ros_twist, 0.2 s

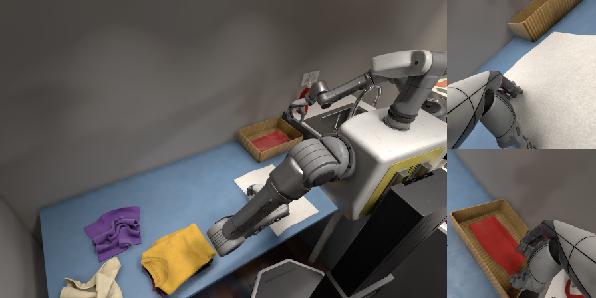R 686 -244 223, -13 -6 -99, 88 46 -14, 43, tips 14 21 134, 25 80 135, 7 80 135, -12 81 132. L 380 136 17, 2 0 -100, -100 0 -2, 100, tips 9 7 133, 25 -108 136, 6 -110 135, -12 -111 132. Base. Camera -290 688 1081, 68 -33 -66, -40 -92 5

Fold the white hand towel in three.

right_twist: {linear: {x: 0.000, y: 0.000, z: 0.000}, angular: {x: 0.00, y: 0.00, z: 0.00}}
right_gripper: {position: 0.044}
right_thumb: {thumb_x: 0.000, thumb_y: 0.000, thumb_z: 0.000}
right_index: {index_x: 0.000, index_y: 0.000, index_z: 0.000}
right_middle: {middle_x: 0.000, middle_y: 0.000, middle_z: 0.000}
right_ring: {ring_x: 0.000, ring_y: 0.000, ring_z: 0.000}
left_twist: {linear: {x: -0.012, y: 0.100, z: 0.000}, angular: {x: 0.00, y: 0.00, z: 0.00}}
left_gripper: {position: 0.099}
left_thumb: {thumb_x: 0.001, thumb_y: -0.005, thumb_z: 0.004}
left_index: {index_x: -0.001, index_y: -0.007, index_z: 0.001}
left_middle: {middle_x: 0.000, middle_y: 0.000, middle_z: 0.000}
left_ring: {ring_x: 0.000, ring_y: 0.000, ring_z: 0.000}
cmd_vel: {linear: {x: 0.000, y: 0.000}, angular: {z: 0.00}}
